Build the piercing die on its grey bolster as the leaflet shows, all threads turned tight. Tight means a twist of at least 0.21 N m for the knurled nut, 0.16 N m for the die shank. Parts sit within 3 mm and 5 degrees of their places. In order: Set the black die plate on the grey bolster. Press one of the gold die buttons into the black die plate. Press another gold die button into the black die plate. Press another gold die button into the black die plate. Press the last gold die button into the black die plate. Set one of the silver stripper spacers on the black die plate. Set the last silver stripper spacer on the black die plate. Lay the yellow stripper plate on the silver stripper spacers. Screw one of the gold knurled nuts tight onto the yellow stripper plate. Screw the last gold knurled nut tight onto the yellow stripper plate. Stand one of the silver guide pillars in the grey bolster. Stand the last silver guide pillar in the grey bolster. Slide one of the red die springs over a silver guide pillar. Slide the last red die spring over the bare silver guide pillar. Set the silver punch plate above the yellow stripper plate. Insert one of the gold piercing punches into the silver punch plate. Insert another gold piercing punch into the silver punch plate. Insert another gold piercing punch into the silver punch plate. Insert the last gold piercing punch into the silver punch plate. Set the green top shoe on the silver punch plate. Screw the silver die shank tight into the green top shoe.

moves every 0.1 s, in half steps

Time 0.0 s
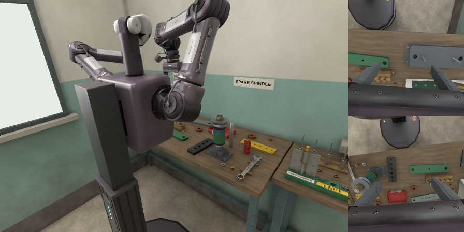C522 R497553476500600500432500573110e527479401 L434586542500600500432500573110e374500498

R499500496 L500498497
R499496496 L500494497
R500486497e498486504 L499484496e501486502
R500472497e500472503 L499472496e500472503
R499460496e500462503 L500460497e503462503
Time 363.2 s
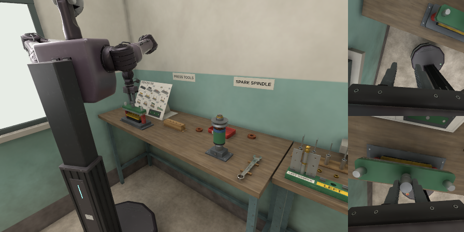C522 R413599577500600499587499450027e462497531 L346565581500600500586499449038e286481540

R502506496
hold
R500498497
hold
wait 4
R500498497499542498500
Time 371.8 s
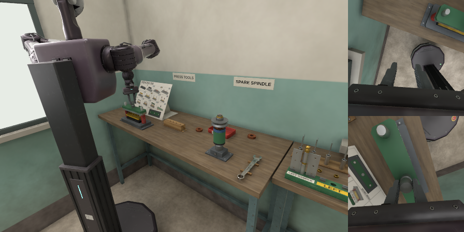C522 R413600577500600499407499462027e465504531 L346565581500600500586499449038e286481540

R499498498498570501508
R499498498498534501500
R499498498498506501500
R499498498498482501500
R502500496498444501500e491482502
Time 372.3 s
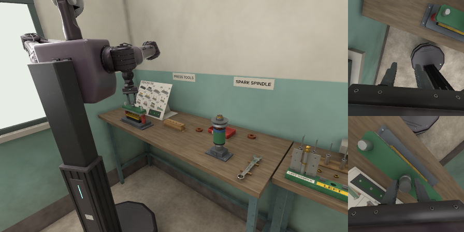C522 R412600577499600499401499489035e465506531 L346565582501600500586499449038e286481540

R503498497501410502500
R503498497501394502500
R502500496501392502500e481474502
R502498496501392502500
R502498496501392502500
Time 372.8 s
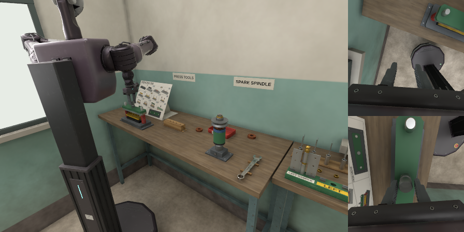C522 R413600577499600499451498413035e462498531 L346564581500600500586499449038e286481540

R502498496501392502500e473470502
R500498497501392502500
R502498499501390502500
R502498496501390502500
R502498496501392502500e487490500
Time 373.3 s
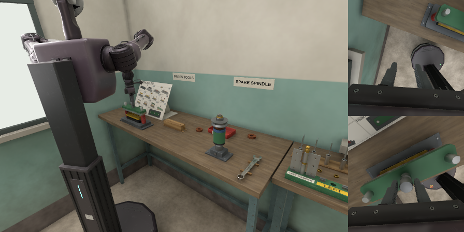C522 R412600577500600498550499414035e457489530 L346565581500600500586499449038e286481540

R503498497501392502500e494502502
R503500497501392502500e497506503
R503500497503392500500e497506503
R500498497501392502500e494504502
R500498497501392502500e494502502
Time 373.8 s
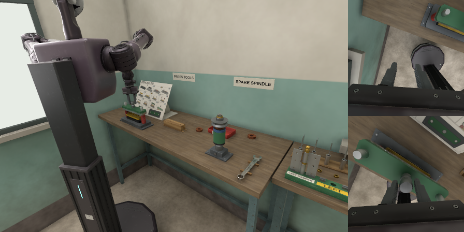C522 R413600577500600499600500498035e456489530 L346565581500600500586499449038e286481540

R500498497501392502500e497506503
R502498496501390502500e498504501
R503498497501390502500e496502501
R502498499501392502500e496500501
R500498497501392502500e497504503
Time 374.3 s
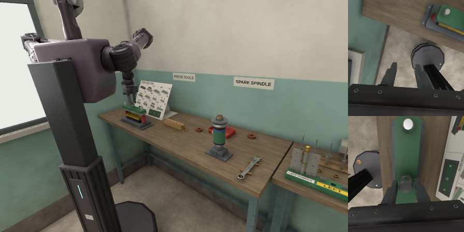C522 R412600577499600500553501585035e457489530 L346564581500600500586499449038e286481540

R502498496501392502500e497504503
R502500496501390502500e497506503
R502500496501392502500e494504502
R502498496501392502500
R500498497501398502480
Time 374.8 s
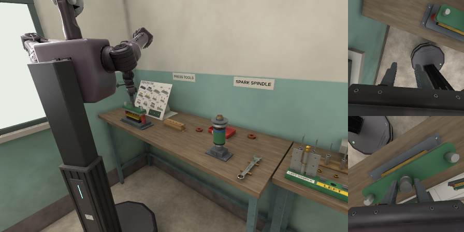C522 R413600577499600499455500589035e456487530 L346565581500600500586499449038e286481540

R500498497500428500500
R502498496500464500500
R503498497500488500500
hold
hold
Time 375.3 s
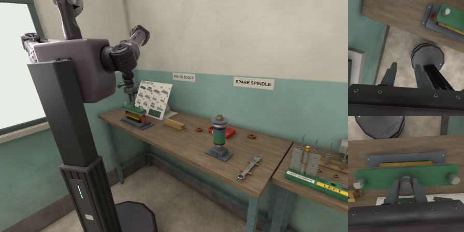C522 R412600577499600499427500568027e453484529 L346564581500600500586499449038e286481540

hold
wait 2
R502498499502546499500
R502498499502592499500
R503498500500608500500
R503498497499608498500
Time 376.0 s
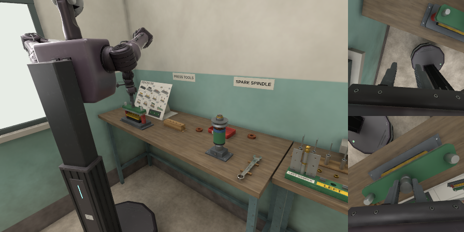C522 R412600577499600499472500596027e457489530 L346565581500600500586499449038e286481540

R503498497499608498500
R503498497499610498500
R505498496499610498500
R503498495499608498500
R503498495496608498500
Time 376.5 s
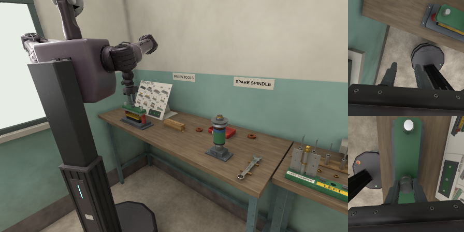C522 R412600577499600501568500573027e463498531 L346565582501600500586499449038e286481540

R503498495496610498500
R502498493499608498500
R502498493497608500500e497516503
R501498494497610500500e493510504
R501498494499608498500e490500503
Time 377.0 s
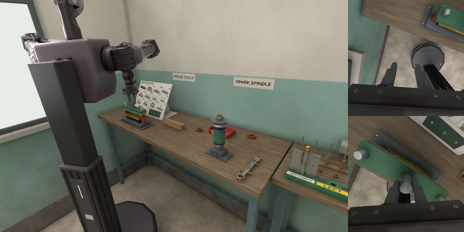C522 R413600577500600500598500478027e465504531 L346564582500600500586499449038e286481540

R501498494497608500500e490500503
R499498493497608500500e490502503
R499498493497610500500e490502503
R498498494497608500500e490502503
R498498494497608500500e490500503
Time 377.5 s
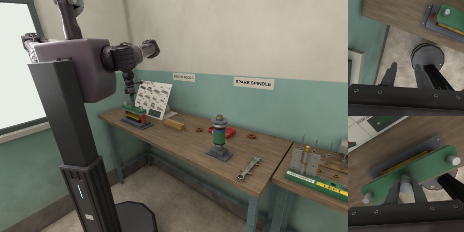C522 R413600577500600500532500405027e465504531 L346565581500600500586499449038e286481540

R498498494497608500500e490502503
R497498497497608500500e490502503
R497498497496610501500e490502503
R497498497496610501500e494504502
R497498497497608500500e494502502
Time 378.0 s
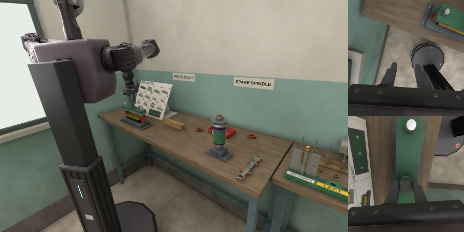C522 R413600577500600499435499424027e465504531 L346565581500600500586499449038e286481540

R499498498498608501500e494506502
R499498498498604501510e494502502
R499498498498572501508
R499498498498534501500
R502498499498506501500
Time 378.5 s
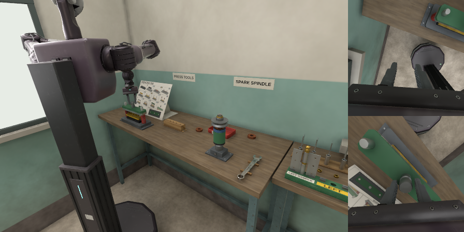C522 R413600577499600499401499489035e465504531 L346565581500600500586499449038e286481540

R500500497498482501500
R502498496500444500500
R502498496501410502500e486472501
R502498496501394502500
R500498497501392502500
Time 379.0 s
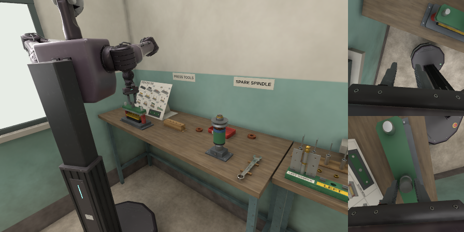C522 R413601577499600499424498435035e463499531 L346565581500600500586499449038e286481540

R500498497501390502500e480472501
R502498496500392500500
R502498496500392500500
R503498497501392502500e473470499
R503498497501392502500e479478499
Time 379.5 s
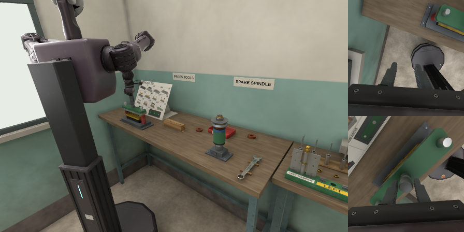C522 R412601577500600498506498400035e457491531 L346565581500600500586499449038e286481540

R502498496501392502500e487490500
R502500496501392502500e493498501
R503500497501390502500e497506503
R502498499501392502500e497506503
R500498497501392502500e494502502
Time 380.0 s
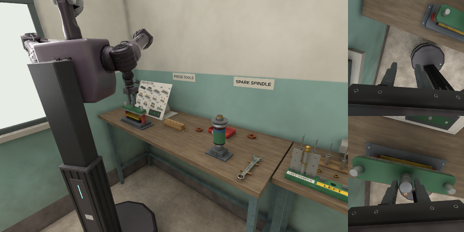C522 R413601577500600499593500463035e457489530 L346564581500600500586499449038e286481540

R500498497501390502500e496500501
R500498497501392502500e498504501
R502498496501392502500e501506502
R503498497501392502500e498502501
R502498499501392502500e494502502
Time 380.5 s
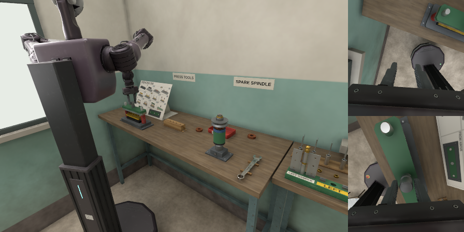C522 R413600577500600500579501561035e457489530 L346564581501600500586499449038e286481540

R500500497500390500500e494504502
R502498496500392500500e500508503
R502498496501392502500e501506502
R500500497501392502500e498504501
R500500497501390502500e494504502
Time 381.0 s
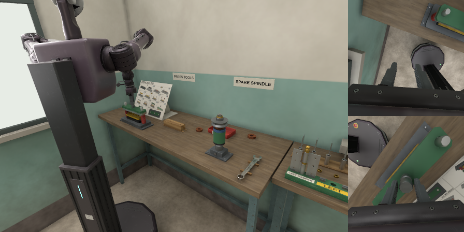C522 R413601577499600500489500599035e457489530 L346565581500600500586499449038e286481540

R500498497501390502500
R502498496501398502480
R502498496500430500500
R503498497500464500500
hold
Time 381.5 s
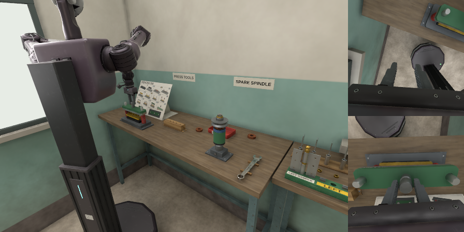C522 R413601577499600499424500565027e454485530 L346565581501600500586499449038e286481540

hold
hold
hold
hold
R502498499500542500500
R502498499500586500500
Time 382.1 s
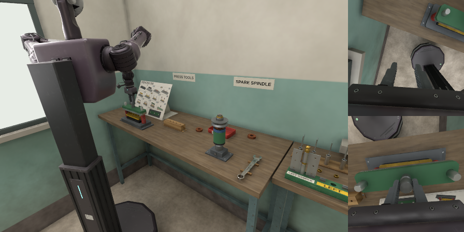C522 R412601577499600499439500579027e454486530 L346565581501600500586499449038e286481540

R502498499500602500500
R503498497500602500500
R503498497499602498500
R503498497499604498500
R503498497499602498500
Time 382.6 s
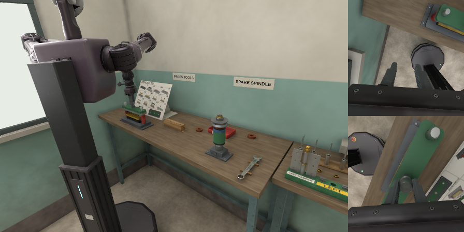C522 R412601577499600500531500595027e461494531 L346565581501600500586499449038e286481540

R503498497499602498500
R503498497499602498500
R503498497497602500500
R502498496497602500500
R502498496499602498500e500522503
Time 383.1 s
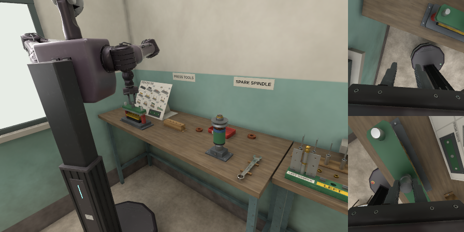C522 R413601577500600500596500529027e464503531 L346565581500600500586499449038e286481540

R502498496499602498500e493510504
R502498496497604500500e490500503
R502498496497604500500e491498502
R502498496499602498500e494502502
R502498496499602498500e494504502
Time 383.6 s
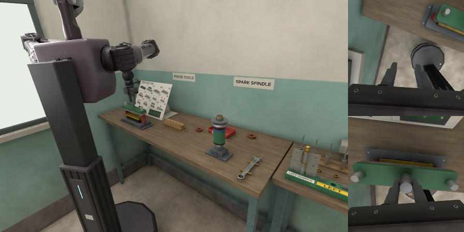C522 R413601577500600499577500437027e465504531 L346564582501600500586499449038e286481540

R502498496499602498500e490500503
R500498497499602498500e490502503
R500498497499602498500e490500503
R500498497497602500500e494506502
R500498497497602500500e494506502
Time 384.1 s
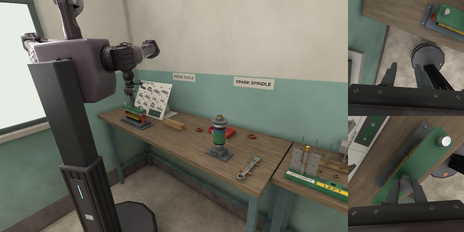C522 R413601577499600500492499400027e465504531 L346564581500600500586499449038e286481540

R500498497497602500500e490500503
R500498497497602500500e490502503
R500498497497604500500e494504502
R500498497497604500500e494506502
R500498497497602500500e491498502
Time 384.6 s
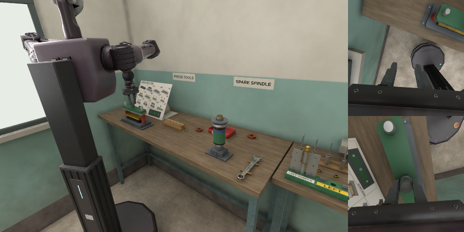C522 R413601577499600500413499451027e465504531 L346565581500600500586499449038e286481540

R499498498497596500510
R499498498498568501508
R502498499498534501500
R502498499498506501500
R502498499500482503500e496492501
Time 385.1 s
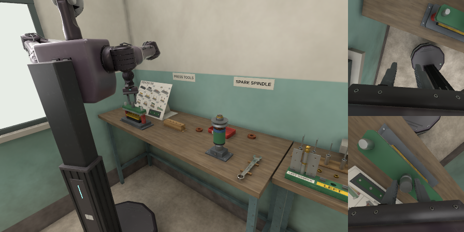C522 R413601577499600499401499488035e465506531 L346565581501600500586499449038e286481540

R500498497500444503500
R501498494501410502500
R501500494501394502500e481472502
R502498496500390500500
R500498497500390500500
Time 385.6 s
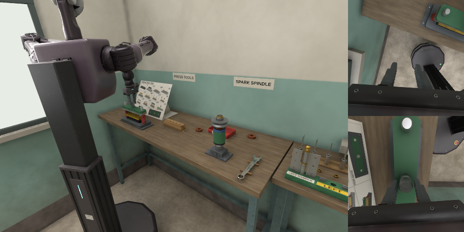C522 R413601577500600498447498415035e462499531 L346565581500600500586499449038e286481540

R502498499501392502500
R503498497501392502500e479468499
R505498496501392502500
R502498496501392502500
R502498496501392502500e482484500
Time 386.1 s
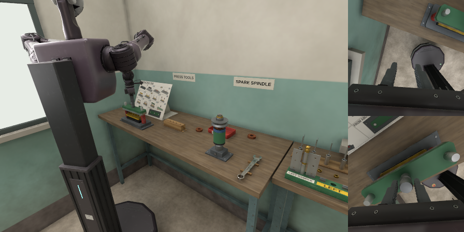C522 R413601577500600498535499406035e457491531 L346565581500600500586499449038e286481540

R502498496501392502500e493498501
R500500497501392502500e497506503
R502500499501392502500e497504503
R503498497501392502500e494502502
R502498496501392502500e498504501
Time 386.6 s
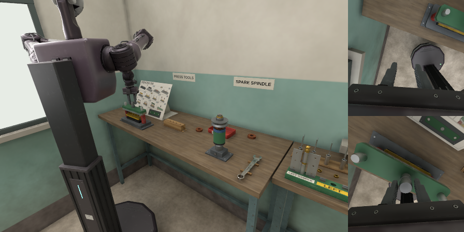C522 R413601577500600499600500492035e457490530 L346565581500600500586499449038e286481540

R500498497501390502500e498504501
R500498497501392502500e497506503
R500498497501392502500e496502501
R502500496501390502500e498504501
R503498497501390502500e500508503
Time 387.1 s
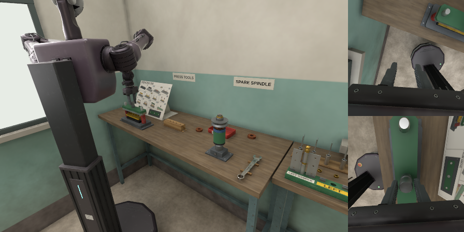C522 R413601577500600500558501582035e457490530 L346564581501600500586499449038e286481540

R502498499501392502500e497504503
R500500497501392502500e496500501
R502498496501392502500e497506503
R502498496501392502500
R500498497501390502500
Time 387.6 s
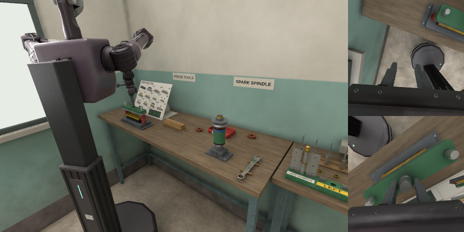C522 R413601577499600500460500592035e457489530 L346565581500600500586499449038e286481540

R500498497500396500480
R502498496500430500500
R503498497500466500500
R503500497500488500500
hold
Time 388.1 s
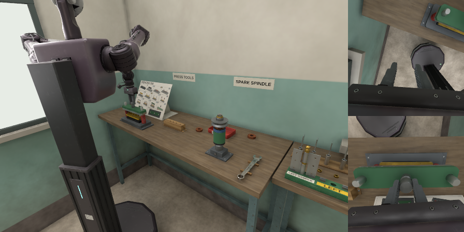C522 R413601577499600499424500565027e453484530 L346564581500600500586499449038e286481540

hold
hold
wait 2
R502500499500544500500
R502500499500590500500
R503500497500606500500
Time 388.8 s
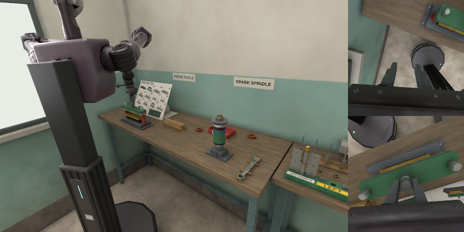C522 R412601577499600499449500586027e455487530 L346565581500600500586499449038e286481540

R503500497500606497500
R503500497499606498500
R503500497499608498500
R503500497499608498500
R503500497499606498500
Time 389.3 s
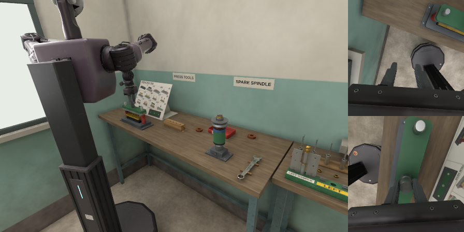C522 R413601577499600500554500584027e462496531 L346565581501600500586499449038e286481540

R503500497499606498500
R503500497499606498500
R502500496497606500500
R502500496497606500500
R502500496497606500500e494508502
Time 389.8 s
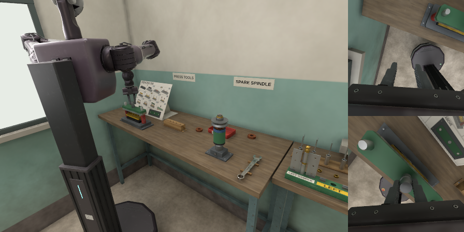C522 R413601577500600500600500499027e465505531 L346565581500600500586499449038e286481540

R502500496497606500500e490500503
R502500496497606500500e490502503
R502500496497606500500e490500503
R502500496499606498500e490504503
R502500496499608498500e494502502
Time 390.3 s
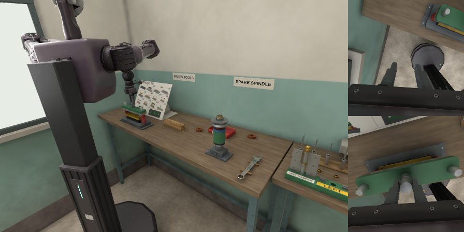C522 R413601577500600500553500415027e465504531 L346565581500600500586499449038e286481540

R502500496497606500500e494504502
R500500497497606500500e490502503
R500500497497606500500e490502503
R500500497497606500500e494508502
R500500497497606500500e494504502
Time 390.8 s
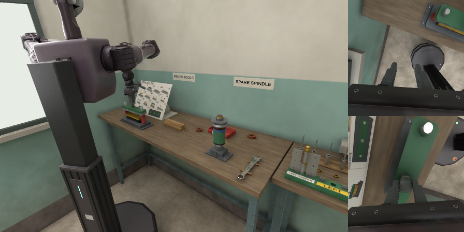C522 R413601577499600500456500410027e465504531 L346565581500600500586499449038e286481540

R500500497497606500500e494504502
R500500497496608501500e494502502
R500500497496602501510
R500500497497570500508
R500500497498534501500
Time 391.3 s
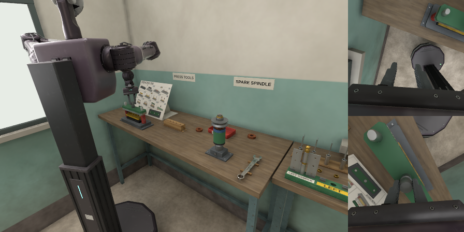C522 R413601577500600500404500471027e465506531 L346564581500600500586499449038e286481540

R502500499498506501500e491498502
R502500499498482501500
R500498497500448503500
R502498496500418503500
R502498496500404500500
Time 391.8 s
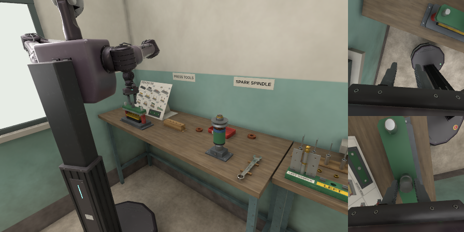C522 R413601577499600498426498433035e464504531 L346565581500600500586499449038e286481540

R502498496500402500500e480472504
R501498494501404502500
R500498497501404502500
R500500497501402502500e477472501
R503498497501402502500
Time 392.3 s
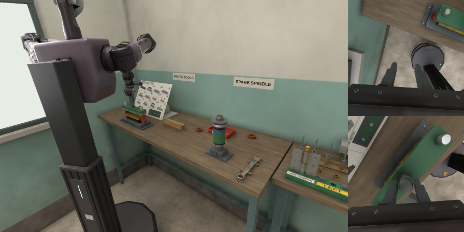C522 R413601577500600498509498400035e460496531 L346565581500600500586499449038e286481540

R503498497501404502500
R502498496500404500500
R502498496500402500500e484486500
R500498497501408502480e493496501
R502498499501436502500
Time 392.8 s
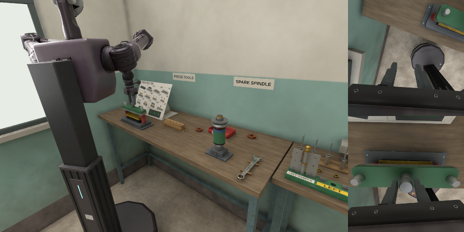C522 R413601577500600499582499443035e457490531 L346564581501600500586499449038e286481540

R503498497500468500500
R502498496500488500500
hold
hold
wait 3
R502500496500524500500
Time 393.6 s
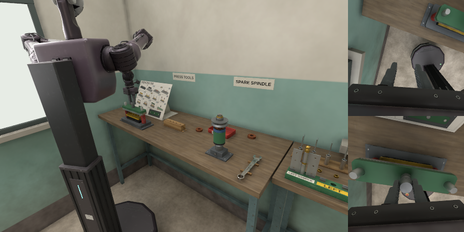C522 R413601577500600499587499451027e456489531 L346565581500600500586499449038e286481540

R502500496500548500500
R502500496500558500500
R502500496500558500500
R502500496500556500500
R502500496499554498500
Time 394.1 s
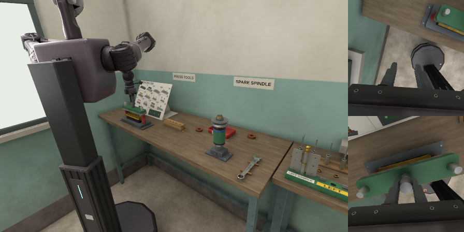C522 R413601577500600499557499418027e460494531 L346565581500600500586499449038e286481540

R502500496499552498500
R502500496499552498500
R500500497499552498500
R500500497499554498500e495516504
R500500497499554498500
